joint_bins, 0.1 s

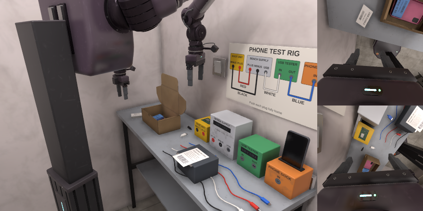R joints 117 30 -127 106 -62 16 -118, 468 -142 296, 0 0 -100, -98 -18 0, 110. L joints 83 67 -110 117 -67 -15 -53, 365 280 172, 0 0 -100, -20 -98 0, 63. Torso joints 940. Base. Camera -369 -681 546, 69 64 -35, 67 -74 -5

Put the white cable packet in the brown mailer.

128 128 128 128 128 128 128 255 125 119 127 110 134 132 108 147 128 128 128 128
